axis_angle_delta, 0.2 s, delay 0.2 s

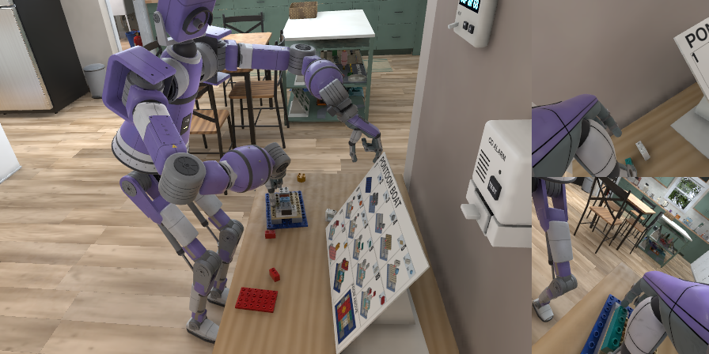R 356 -33 52, -1 0 -100, -40 91 0, 51, tips 15 2 124, 15 91 125, 6 44 74, -10 40 66. L 628 83 167, 3 -19 -98, -99 -16 0, 29, tips 15 -16 124, 15 -77 125, 6 -43 74, -10 -40 66. Base. Camera 789 -979 761, -37 77 -52, 92 39 -7

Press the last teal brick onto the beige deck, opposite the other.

right position: 0.9 -1.9 4.4; rotation: 0.02 -0.07 -1.00 7.0; gripper: 5.1; index: 0.0 0.0 0.0; middle: 0.0 0.0 0.0; ring: 0.0 0.0 0.0
left position: 1.2 2.1 -6.3; rotation: 0.84 0.11 -0.53 8.9; gripper: 5.2; thumb: 0.0 1.6 0.0; index: 0.0 -1.6 0.0; middle: 0.0 0.0 0.0; ring: 0.0 0.0 0.0
base: 0.0 0.0 0.0
